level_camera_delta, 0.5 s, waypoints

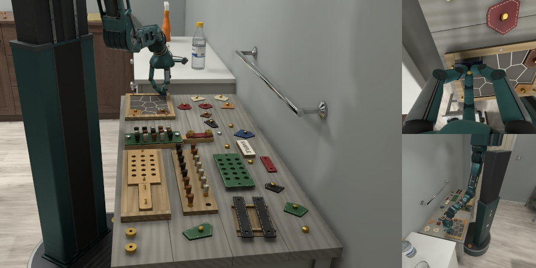R -137 523 1512, 0 100 -1, -48 -1 -88, 7, tips 0 -11 153, 11 6 152, -10 6 152. Base. Camera 576, 2 43 90, 100 -5 0

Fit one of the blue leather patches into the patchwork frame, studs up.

R499511500501499500493t500508496i493494496m506494496 B500500500
